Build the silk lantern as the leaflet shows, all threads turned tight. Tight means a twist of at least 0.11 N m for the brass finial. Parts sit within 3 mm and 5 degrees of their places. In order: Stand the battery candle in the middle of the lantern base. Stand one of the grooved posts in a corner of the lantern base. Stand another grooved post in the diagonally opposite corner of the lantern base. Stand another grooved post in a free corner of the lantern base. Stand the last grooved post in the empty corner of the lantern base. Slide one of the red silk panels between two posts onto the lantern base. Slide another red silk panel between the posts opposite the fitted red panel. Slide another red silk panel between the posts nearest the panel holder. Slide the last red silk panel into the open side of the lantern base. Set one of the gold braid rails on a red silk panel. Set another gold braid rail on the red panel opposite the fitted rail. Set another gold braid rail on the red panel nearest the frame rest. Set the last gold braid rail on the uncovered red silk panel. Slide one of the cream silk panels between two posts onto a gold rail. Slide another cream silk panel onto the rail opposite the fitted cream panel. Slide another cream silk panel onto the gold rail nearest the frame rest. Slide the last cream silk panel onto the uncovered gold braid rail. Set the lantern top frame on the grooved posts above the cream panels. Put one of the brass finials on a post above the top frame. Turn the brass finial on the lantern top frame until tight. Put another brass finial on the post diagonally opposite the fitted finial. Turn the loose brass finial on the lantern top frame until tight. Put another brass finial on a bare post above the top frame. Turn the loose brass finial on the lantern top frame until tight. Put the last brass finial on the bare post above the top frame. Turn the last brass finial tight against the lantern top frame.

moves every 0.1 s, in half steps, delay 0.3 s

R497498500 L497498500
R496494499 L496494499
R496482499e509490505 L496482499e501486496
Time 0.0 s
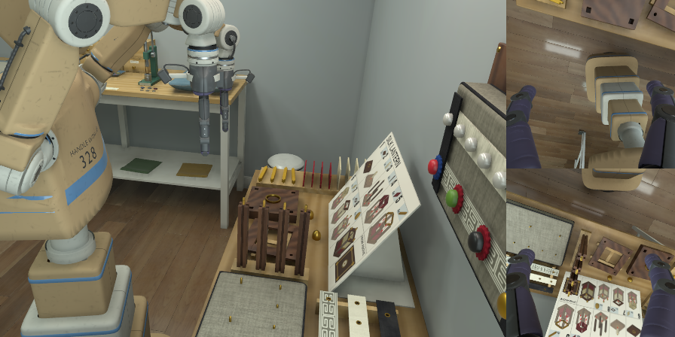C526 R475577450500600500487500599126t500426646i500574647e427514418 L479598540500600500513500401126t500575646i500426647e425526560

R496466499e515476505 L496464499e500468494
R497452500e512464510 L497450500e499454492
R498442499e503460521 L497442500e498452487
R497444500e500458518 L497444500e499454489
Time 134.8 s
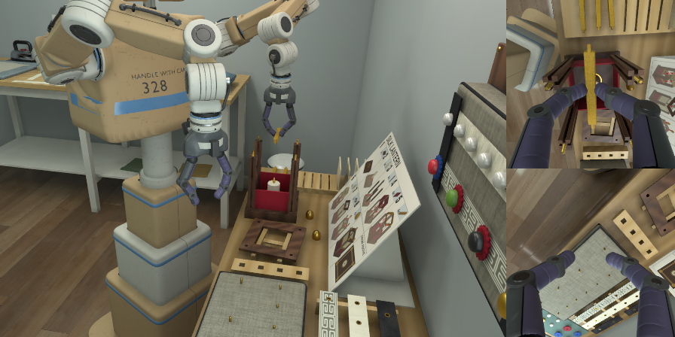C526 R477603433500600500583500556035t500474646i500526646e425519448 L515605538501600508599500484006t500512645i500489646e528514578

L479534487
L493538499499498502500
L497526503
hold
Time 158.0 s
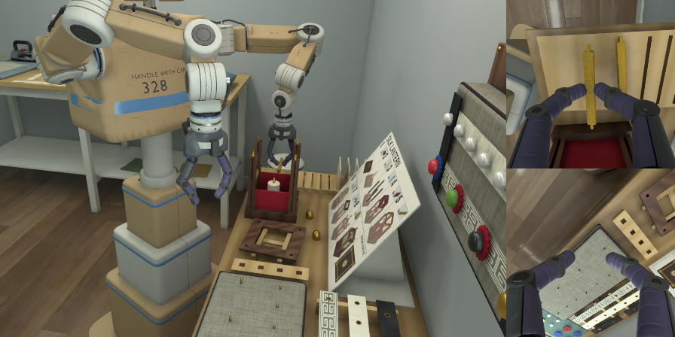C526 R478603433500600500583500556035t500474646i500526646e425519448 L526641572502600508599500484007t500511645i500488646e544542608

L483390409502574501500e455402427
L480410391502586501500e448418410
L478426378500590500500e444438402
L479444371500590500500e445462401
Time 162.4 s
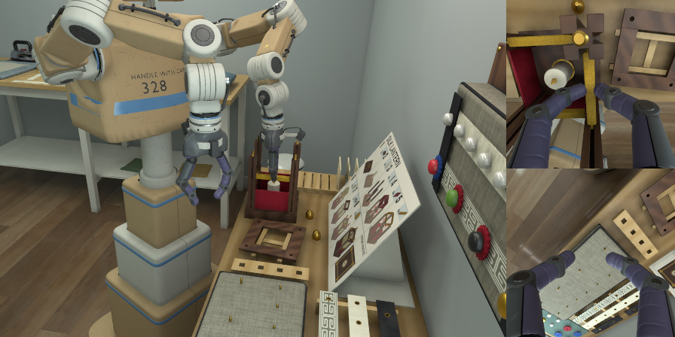C526 R477603432500600500583500556035t500474646i500526646e425519448 L517634512508600501486502401007t500511645i500488646e520531555

Lt500501500i500499500
Lt500503500i500497500
L500498503i500497500
hold
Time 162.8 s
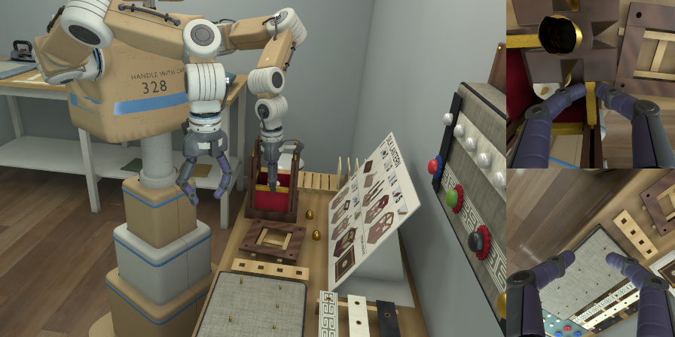C526 R477603433500600500583500556035t500474646i500526646e425519448 L517639512508600501486502401009t500512646i500487646e521535554

Lt500502500
Lt500502500i500498500
Lt500502500
Li500498501
Lt500501501
hold
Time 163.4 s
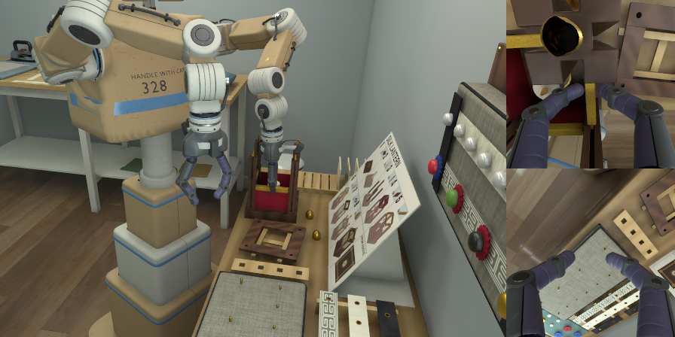C526 R477603433500600500583500556035t500474646i500526646e425519448 L517639512508600501486502401017t500517646i500483646e521535554

Lt500501500
L497492503
L497466503
L499436504
L500410516
L501402535
L501414567
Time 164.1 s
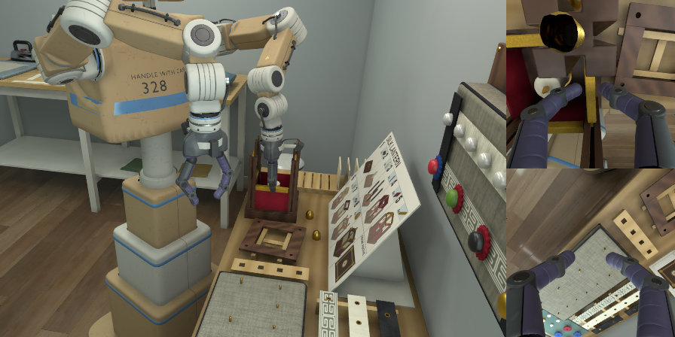C526 R477603432500600500583500556035t500474646i500526646e425519448 L517635512508600500486502401019t500518646i500482647e521531556

L502438596502496501500
L506466619502478501500e538464591
L513484629502456501500
L527492634502434501500
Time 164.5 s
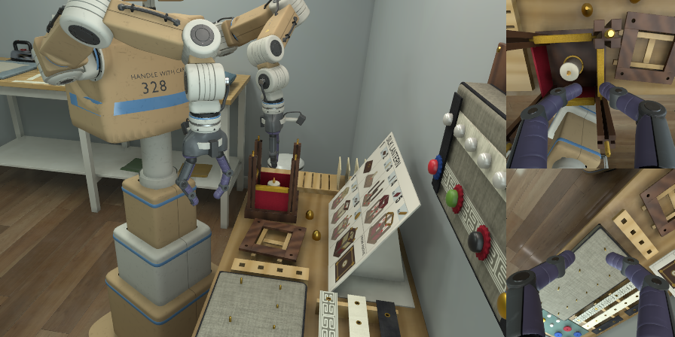C526 R477603432500600500583500556035t500474646i500526646e425519448 L517617521508600500487501401019t500518646i500482647e525518569

L541496630500420500500
L555502618501418498500
L562512609503418500500e523522599
L558540589503420500500e524540573
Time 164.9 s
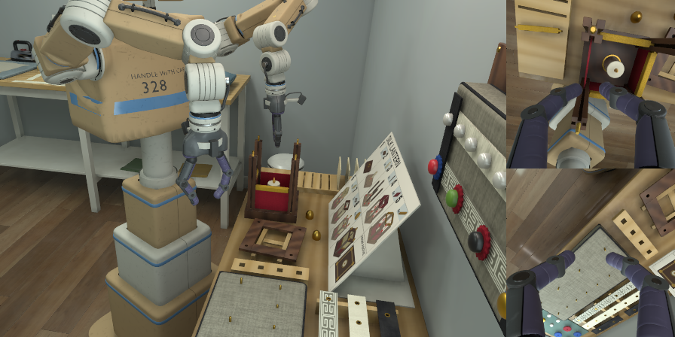C526 R477603433500600500583500556035t500474646i500526646e425519448 L521614546507600502520500402019t500518646i500482647e534516591

L547572569501422498500e531574550
L532600546501422498500
L519616530501420498500e529602503
L508616515501424498500e522604490
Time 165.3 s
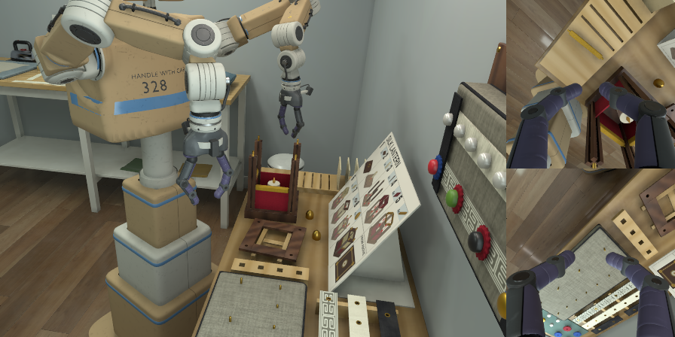C526 R477603433500600500583500556035t500474646i500526646e425519448 L533620567505600506571501429019t500518646i500482647e539525609

L502600507500436497500e514594493
L499574502500456497500
L497548500500474497500
L496524499
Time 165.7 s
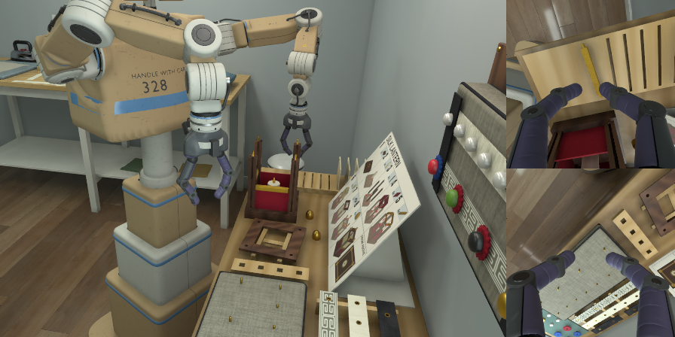C526 R478603433500600500583500556035t500474646i500526646e425519448 L538643573501600509597501477019t500518646i500482647e544545609

hold
hold
hold
hold
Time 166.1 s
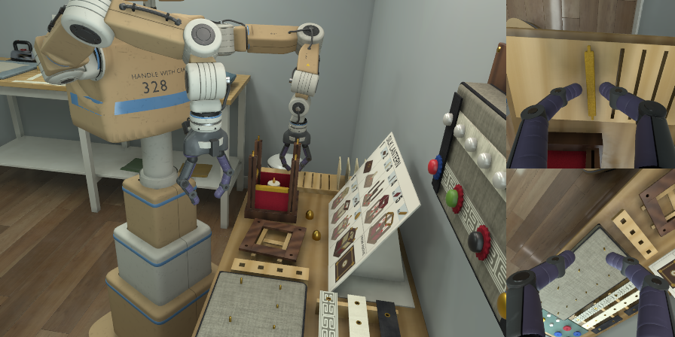C526 R478603433500600500583500556035t500474646i500526646e425519448 L538653573500600509600500494019t500518646i500482647e544550608

hold
L495496496
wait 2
L497496500
hold
